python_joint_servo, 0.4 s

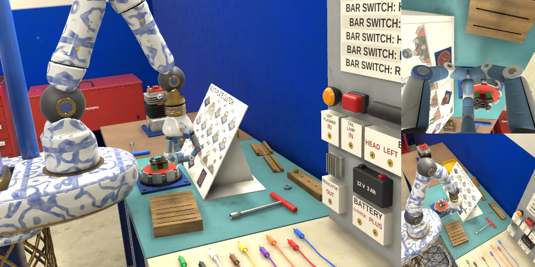R joints -9 19 -2 139 8 20 -153, 364 47 906, 3 4 -100, -89 46 -1, 5, tips 0 -11 131, 9 5 132, -9 5 131. Torso joints 576. Base. Camera 104 -1188 1355, 24 93 -28, 96 -28 -9
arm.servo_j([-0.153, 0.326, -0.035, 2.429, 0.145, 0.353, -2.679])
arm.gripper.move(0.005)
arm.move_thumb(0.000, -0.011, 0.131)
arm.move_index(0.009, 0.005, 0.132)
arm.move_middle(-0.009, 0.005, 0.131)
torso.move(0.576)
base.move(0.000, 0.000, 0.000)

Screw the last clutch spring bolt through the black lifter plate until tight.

arm.servo_j([-0.422, 0.359, 0.024, 2.383, 0.020, 0.394, -2.699])
arm.gripper.move(0.000)
arm.move_thumb(0.000, -0.004, 0.127)
arm.move_index(-0.001, 0.000, 0.124)
arm.move_middle(0.000, 0.000, 0.125)
